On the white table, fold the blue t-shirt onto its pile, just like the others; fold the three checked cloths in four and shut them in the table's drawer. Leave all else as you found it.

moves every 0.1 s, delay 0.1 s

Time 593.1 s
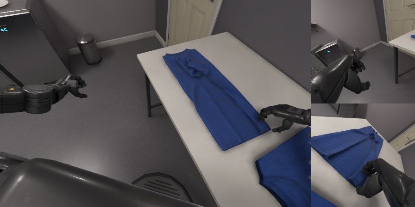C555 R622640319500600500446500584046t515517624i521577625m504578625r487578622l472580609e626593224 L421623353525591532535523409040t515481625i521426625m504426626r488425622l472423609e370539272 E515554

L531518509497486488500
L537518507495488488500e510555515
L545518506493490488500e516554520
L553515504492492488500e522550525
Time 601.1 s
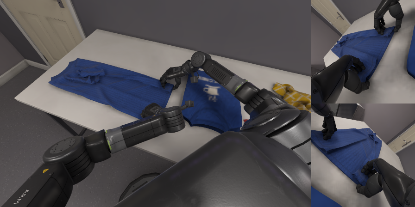C555 R520647380491600502402491519037t515523623i521575625m504576624r487573622l472574609e590597313 L500648330497600506558507419035t515476624i521427625m504426625r487428622l472426610e445598272 E469554

R501502499500500498500t501509498i500492499m500495500r500497500l500497500 Lt501491498i500508499m500505500r500504500l500505500
Rt500507499i500492499m500495500r500496500l500496500 L500501498499500499500t500494499i500507499m500505500r500504500l500505500
Rt500505499i500493499m500495500r500496500l500496500 Lt500497500m500504500r500504500l500504500
R500503498499500498500t500504499i500493499m500496500r500496500l500496500 Lt500497499i500505499m500504500r500504500l500504500
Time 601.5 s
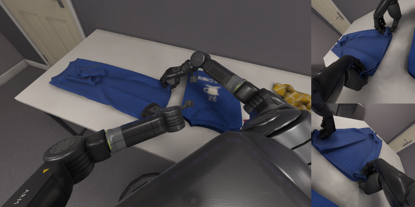C555 R520647380492600502402492519017t516537621i521568624m504570624r488569622l472571609e590597313 L500648330497600505558506419014t516462621i521435624m504432624r488433622l472431610e445598272 E469554

Rt500504499i500494499m500496500r500496500l500496500 L499501499t500500501i500503500r500504500
Rt500504499i499494499r500497500 Lt500497499i499504499m500503500l501503500
R501503499500500498500t500504499m500497500r500497500l500497500 L499501499499500499500t500497500m500503500r500503500
Rt500504499i500495499m500497500 Lt500495499i500505499m500504500l500502500
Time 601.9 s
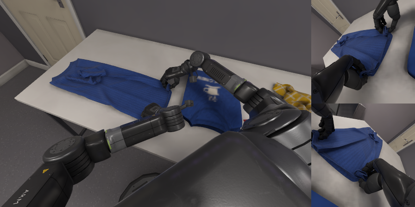C555 R520647380493600501402493519010t517540621i521564624m504566624r488564622l472566609e590597314 L500648330497600505558506419009t516461621i521438624m504435624r488437622l472435610e445598272 E469554

Ri500495499r500498500l500498500 Lt500495499
R501503499499500498500t500504499i500495499m500497500 L499501499498500500500t500495498i500505499m500504499r500502500l500502500
R501503499499500497500i500495499r500498500l501498500 Lt500495498r500503500l500503500
Rt500504499i500495499 Lt500495498
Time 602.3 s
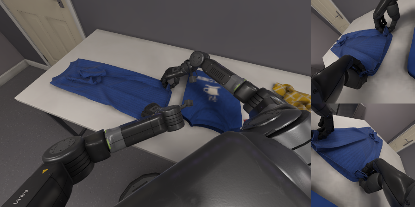C555 R520647380494600501402494519007t517541621i521562624m504564624r488562622l472564609e590597314 L500648331498600504558505419004t516458621i521440624m504437624r488439622l472437610e445598272 E469554

Rt500505499i500495499 L500501498499500499500m500503500
Ri500494499m500498500r500499500l500499500 Li500505499
R501503499499500498500m500497500r500499500 Lt500495498e502504497
Rt500506498l500499500 L499501499499500499500t500494498m500503499
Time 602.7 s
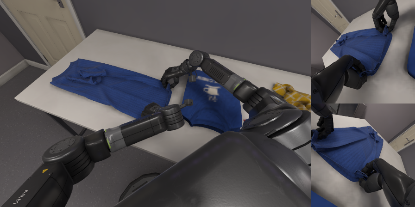C555 R520647380495600501402495519006t517541621i521561624m504563624r488560622l473562609e590596314 L501648330498600503558504419003t516458621i521441624m504438624r488442622l472440610e445597272 E469554

Ri499493499m500496500r500498500l500499500 Lr500501500l500501500
R501504498500500498500l500498500 L499502499i500505499m500503499
R501504498500500497500t500507498i499493498
Ri500493498m501496499r500498500l500498500 Lt500493498m500504500r500501500
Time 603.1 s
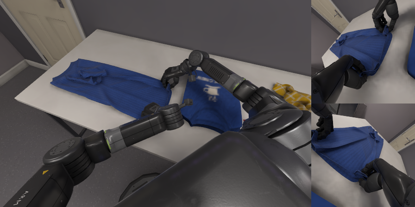C555 R519647380496600501402496519005t517541621i521560625m504562625r488558622l473561609e589596315 L501648331499600503558503419003t516458621i521441624m504439624r488442622l472441610e445598271 E469554

Rt500508497i500493498 Ll500501500
R502504499t500509497i500492498 Li499506498m500504499r500501500
Rm500496499 L499502499498500499500t500492497r500501500
Rl500499500 Lm500504499l500501500
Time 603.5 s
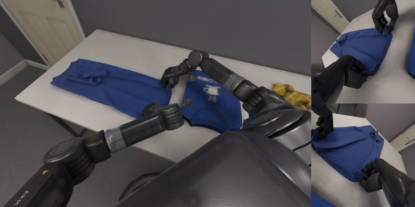C555 R520647380497600501402497519005t517541622i521560625m504561625r488557622l473559609e589596315 L501648331499600503558503419002t516458622i521442624m504440624r487443622l472442610e445598271 E469554

Rr500499500 L499502499499499500500r500501500
Rm500496499
hold
hold
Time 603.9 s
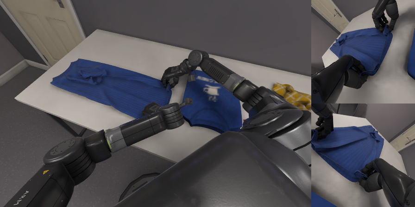C555 R520647380497600501402497519004t517541622i521560625m504560625r488555622l472557609e589596315 L501648331499600502559502419002t516458622i521442624m504440625r487444622l472442610e446598272 E469554

hold
Rt500510496
hold
Rm500496499
hold
Ri499491497
Rr500499500l500499500
hold
R501502499 L499499499
R501497499 L498495499
R500493500 L498490499
R499489500 L497487500i500507498r500501500
R497487500 L497487500
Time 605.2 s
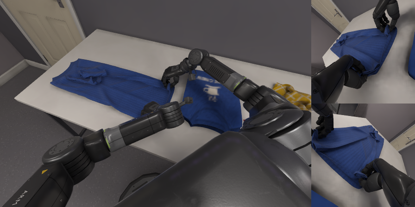C555 R520645379498600500402498519003t516541622i520560625m504559625r488555622l472557609e589595315 L500645330499600502559502419002t516458622i521442624m504440625r487444622l472442610e445598271 E469554

R497486500m500497499 L497487499m500504499
R497486500 L497487499t501491497
R497487500 L497487500l500501500
R496487500 L496487501r500501500
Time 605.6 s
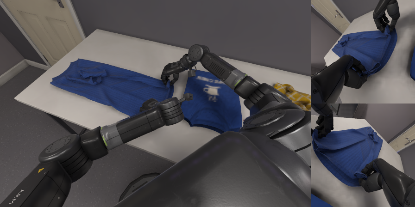C555 R519640380498600501402498519003t516541622i520560625m504559625r488555622l472557609e590594316 L499640330499600502559502419002t516458622i521442624m504441625r487445622l472442610e444596272 E469554

R496487500 L497487501t501490497i500507498
R497489500 L497489500
Lm501505498l501501500
Li499509497r500501500
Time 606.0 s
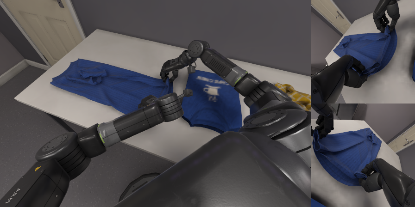C555 R518636380498600501402498519003t516541622i520560625m504559625r488555622l472557609e589593317 L498636331499600502559502419002t516458622i521442625m504441625r487445622l472443610e443595273 E469554

Lt501490496
Ll500501500
hold
hold
R499498498
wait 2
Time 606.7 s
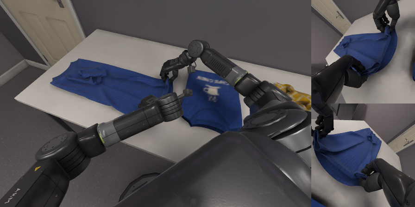C555 R518636380498600500402498519003t516541622i520560625m504559625r488555622l472557609e589592317 L498636331499600501559502419002t516458622i521442625m504441625r487446622l473445610e442595273 E469554

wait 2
R496486502 L495487500500501499500e494491505
R491474505500500499500 L491474502500502499500e486478512
R488467507 L487467503499502499500e482467516
R487468507499500499500 L486468503499502500500e482463515
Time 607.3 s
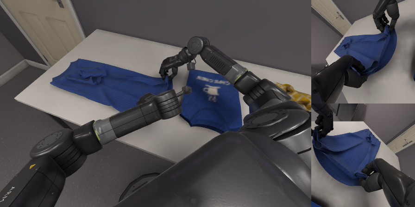C555 R516631381498600501402498519003t516541622i520560625m504559625r488555622l472557609e588591319 L496631331500600502558501418002t516458622i521442625m504441625r487446622l473445610e439591275 E469554

R487468508499500498500 L486468504498502499500e482461513
R486470507500500497500 L485470504498503499500e481461511
R483470507500500497500 L483471506497502498500e481459509
R481470507499500496500 L481471506497502498500e480458506
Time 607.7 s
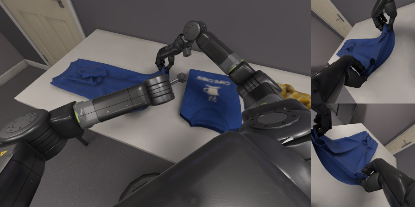C555 R511619384501600500402501519003t516541622i520560625m504559625r488555622l472557609e583588325 L491619333501600499555499417002t516458622i521442625m504441625r487446622l473445610e431576280 E469554

R480471508499500496500 L481471506496502498500e482463502
R480472508500500496500 L480472506496502498500e483466500
R480471508500500496500 L481472507496502497500e485466499
R482474507500500496500 L482474506497502498500e487469498
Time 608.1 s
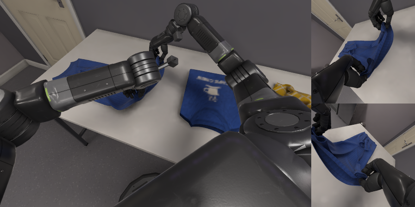C555 R504608388506600498402506519003t516541622i520560625m504559625r488555622l472557609e573584332 L484608336504600494553493415002t516458623i521442625m504441625r487446622l473445610e424560282 E469554

R488482504 L488482503e492481498
R496492500
hold
L501499499500500500500
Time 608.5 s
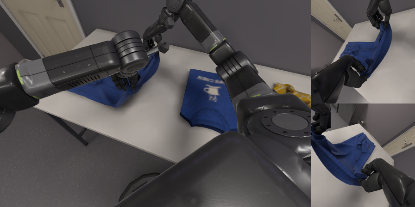C555 R499601390510599498402510519003t516541622i520560625m504559625r488555622l472557609e566579336 L479601338506599491551490415002t516458623i521442625m504441625r487446622l473445610e420552281 E469554

hold
hold
hold
hold
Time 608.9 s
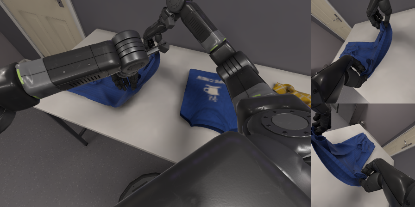C555 R499601390510600498402510519003t516541622i520560625m504559625r488555622l472557609e566579336 L479601338506599491551490415002t516458623i521442625m504441625r487446622l473445610e420552281 E469554

hold
hold
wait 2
B504503500
B511508500
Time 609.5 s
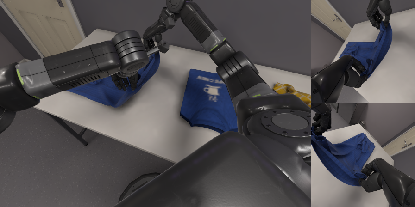C555 R499601390510600498402510519003t516541622i520560625m504559625r488555622l472557609e566580336 L479601338506599491551490415002t516458623i521442625m504441625r487446622l473445610e420552281 E469554

B520514500
B528520500
B536526500
B542531500
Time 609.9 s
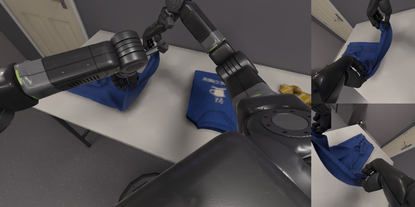C555 R498600390509600498402510519003t516541622i520560625m504559625r488555622l472557609e566580336 L478601338505600492551490415002t516458623i521442625m504441625r487446622l473445610e420552280 E469554

B548535500
B552537500
B556540500
B557541500
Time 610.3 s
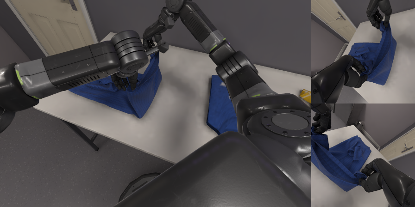C555 R499600390510600498402510519003t516541622i520560625m504559625r488555622l472557609e568579336 L479601338505599491551490415002t516458623i521442625m504441625r487446622l473445610e422552280 E469554

B558542500
B558542500
B556540500
B553539500
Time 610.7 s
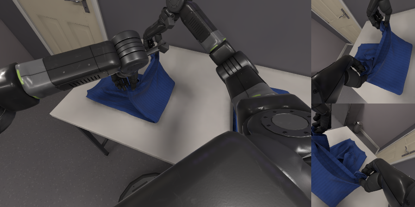C555 R499601390510600498402510519003t516541622i520560625m504559625r488555622l472557609e569579335 L479601338506599491551490415002t516458623i521442625m504441625r487446622l473445610e423552279 E469554

B549535500
B543531500
R501498498500500500500 B537527500
B529522500
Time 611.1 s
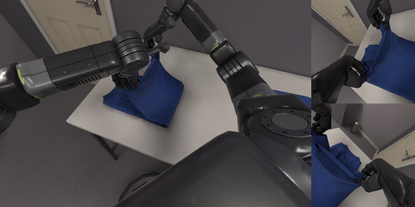C555 R500601390510599498402510519003t516541622i520560625m504559625r488555622l472557609e570579335 L480601338506599491551490415002t516458623i521442625m504441625r487446622l473445610e423552280 E469554

B522515500
B514509500
R502498498
hold
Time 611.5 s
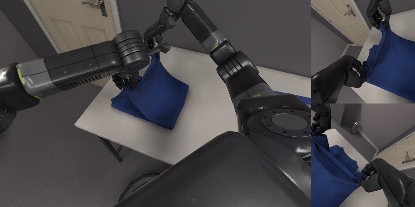C555 R500601390510599498402510519003t516541622i520560625m504559625r488555622l472557609e568579336 L480601337506599491551490415002t516458623i521442625m504441625r487446622l473445610e422552280 E469554

hold
hold
hold
hold
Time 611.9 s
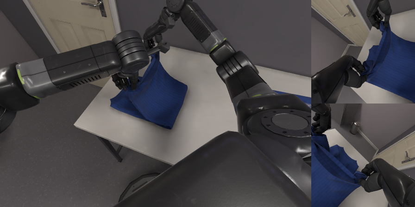C555 R499601390510600498402510519003t516541622i520560625m504559625r488555622l472557609e565579337 L479601338505599491551490415002t516458623i521442625m504441625r487446622l473445610e419552281 E469554

hold
hold
hold
hold
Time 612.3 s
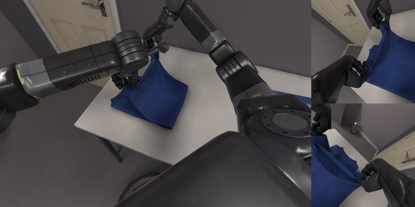C555 R499601390510599498402510519003t516541622i520560625m504559625r488555622l472557609e566579336 L479601338506599491551490415002t516458623i521442625m504441625r487446622l473445610e420552281 E469554

hold
hold
R501499498 L501499498 B501501500
R504498497 L503499497 B503502500
R506498496 L506499496 B505504500
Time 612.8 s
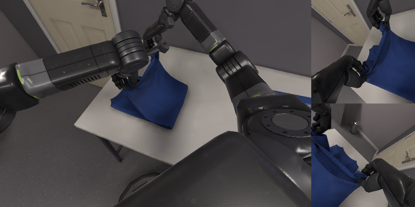C555 R499601390510599498402510519003t516541622i520560625m504559625r488555622l472557609e566579336 L479601338506599491551490415002t516458623i521442625m504441625r487446622l473445610e420552281 E469554

R507498496 L507499496 B507505500
R509499495 L509499495 B508506500
R511499494 L511499494 B509507500
R513499494 L513499493 B511509500
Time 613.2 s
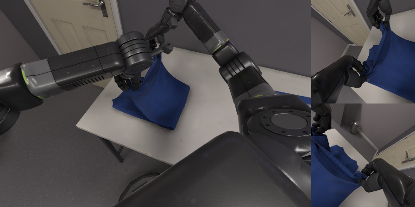C555 R502601389510599498402510519003t516541622i520560625m504559625r488555622l472557609e569580336 L482601337506599491551490415002t516458623i521442625m504441625r487446622l473445610e422552282 E469554

R514498493 L514498493 B512509500
R514498493 L514499493 B512510500
R515499493 L515499493 B513510500
R515499493 L516499492 B513510500
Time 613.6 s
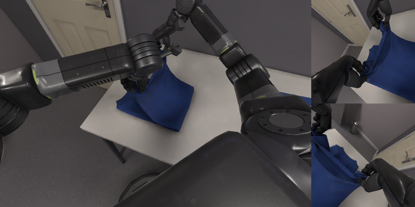C555 R508601387510599498402510519003t516541622i520560625m504559625r488555622l472557609e574580333 L488601335506599491551490415002t516458623i521442625m504441625r487446622l473445610e426552283 E469554

R515498493 L515499492 B513510500
R515499493 L515499493 B513510500
R515498492 L514498493 B512509500
R513499493 L513499494 B511509500
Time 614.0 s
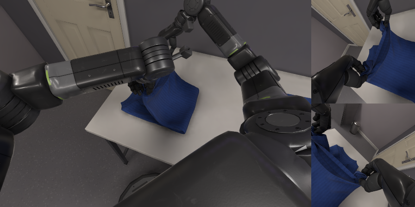C555 R514601384510600498402510519003t516541622i520560625m504559625r488555622l472557609e580580331 L494601332505599491551490415002t516458623i521442625m504441625r487446622l473445610e430553284 E469554

R512498494 L512499494 B510508500
R509498495 L510499494 B509507500
R508498496 L508498495 B507505501
R506499496 L506499496 B505504500
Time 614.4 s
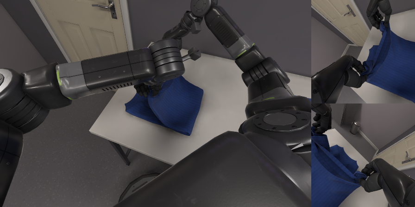C555 R519601382510599498402510519003t516541622i520560625m504559625r488555622l472557609e585579328 L499601330505599491551490415002t516458623i521442625m504441625r487446622l473445610e434553285 E469554

R504499497 B503503500
R502498498 L502499497
hold
hold
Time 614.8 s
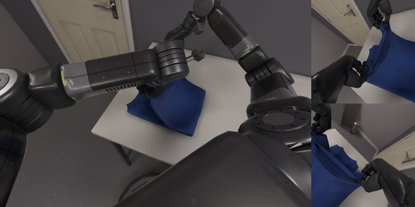C555 R521601382510599498402510519003t516541622i520560625m504559625r488555622l472557609e587579327 L501601329505599491551490415002t516458623i521442625m504441625r487446622l473445610e436553285 E469554

hold
hold
hold
hold
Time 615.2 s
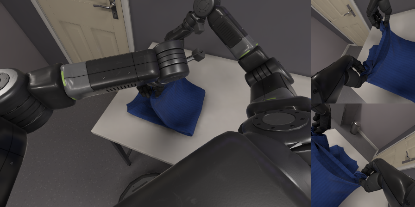C555 R521601382510599498402510519003t516541622i520560625m504559625r488555622l472557609e586579327 L501601330505599491551490415002t516458623i521442625m504441625r487446622l473445610e435553285 E469554

R492507501500500499500 L492507501500498500500e496498499
R484515503 L485515505499496499500e494502499
R479520504500500498500 L480520508499495499500e491508498
R478520505500500498500 L479520508498495499500e492511498
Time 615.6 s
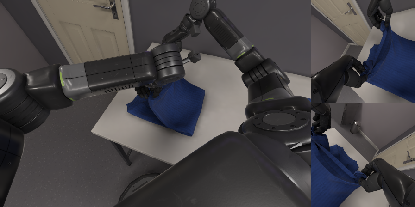C555 R518604383511599498402511519003t516541622i520560625m504559625r488555622l472557609e584580328 L498604331506599491553489416002t516458623i521442625m504441625r487446622l473445610e433553285 E469554

R479520505500500498500 L480519507499495499500e493510498
R480520505 L481520507499495499500
R482520504500500499500 L483521506499496499500
R483522503500500498500 L484522506499497499500
